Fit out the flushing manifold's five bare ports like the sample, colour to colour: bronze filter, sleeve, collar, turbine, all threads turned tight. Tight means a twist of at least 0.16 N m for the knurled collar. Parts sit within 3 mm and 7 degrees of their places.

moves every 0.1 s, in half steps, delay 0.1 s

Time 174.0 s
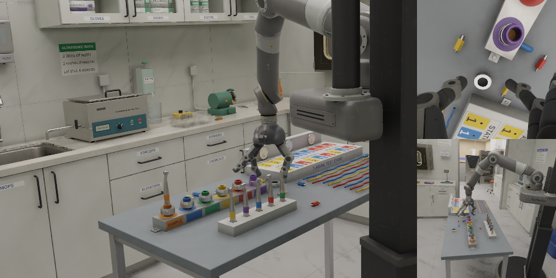C511 R551612665500600500406500533072t500451676i530621660m500547678r470621660e553467601

R509510510500476500500i500503497
R502504501i500503497r500503497
Ri500501499
hold
R500502500t500504500m500496500
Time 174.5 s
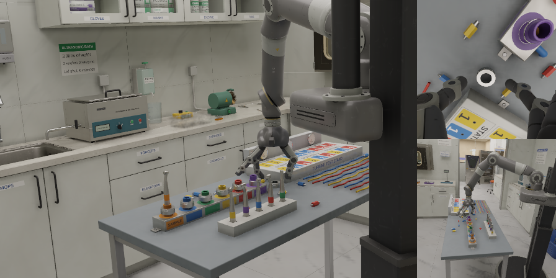C511 R552614666500600500403500523072t500451676i530625657m500547678r470625657e555469603

R500514500t500512500m500488500
R500526500m500488500
R500526500t500512500m500488500
R500520500t500512500m500489500
R500512500t500505499i500498502m500492498r500498502
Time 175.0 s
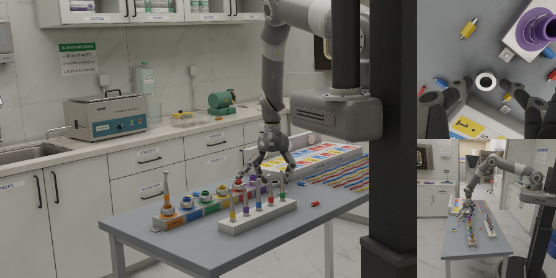C511 R553619666500600499403500523044t500465676i530625657m500532678r470625657e555473604

R500506500t500502500i500499500m500497500r500500501
Rt500503499i500499501m500494498r500499501
Rt500512497i500496503m500483495r500496503
Rt500519494i500492506m500473490r500493506
Rt500520494m500471489r500492507
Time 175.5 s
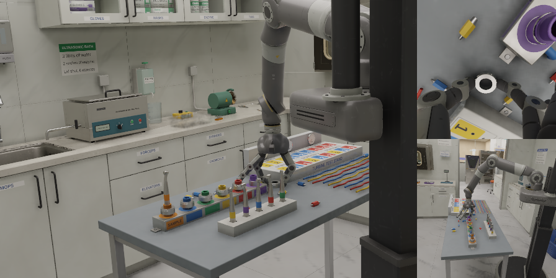C511 R553620666500600500403500523035t500468675i530620660m500527677r470618663e555473605

R500498500i500492506r500494505
R500494500i500492505m500473490r500494504
R500482500t500517495i500492505m500475491
R499466497500498500500t500516495i500492505r500497502
R489442490500494500500i500493504m500476492
